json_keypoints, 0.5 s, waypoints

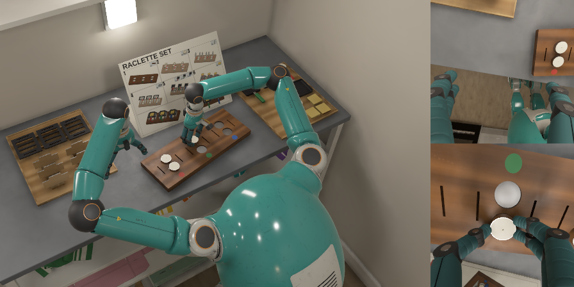R 501 -68 48, 1 1 -100, -28 96 1, 30, tips 0 -24 145, 12 23 146, -12 23 146. L 438 256 215, 0 0 -100, 0 -100 0, 126, tips 0 75 145, 12 -74 147, -12 -74 147. Base. Camera -447 658 1431, 48 -43 -76, -62 -78 4
{"right": {"points": [500.0, -69.2, 168.0, 507.7, -91.8, 47.8, 493.7, -44.0, 48.2], "thumb": [0.0, -24.0, 145.1], "index": [11.5, 22.9, 146.4], "middle": [-11.5, 22.9, 146.5]}, "left": {"points": [437.7, 256.1, 335.3, 437.7, 183.0, 215.3, 437.5, 329.1, 215.2], "thumb": [0.0, 75.1, 145.4], "index": [11.5, -74.1, 146.5], "middle": [-11.5, -74.1, 146.5]}, "base": [0.0, 0.0, 0.000]}

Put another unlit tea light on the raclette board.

{"right": {"points": [500.2, -69.3, 165.9, 508.4, -93.7, 45.6, 493.3, -42.1, 46.1], "thumb": [0.0, -26.6, 145.2], "index": [11.5, 25.7, 146.5], "middle": [-11.5, 25.2, 146.7]}}
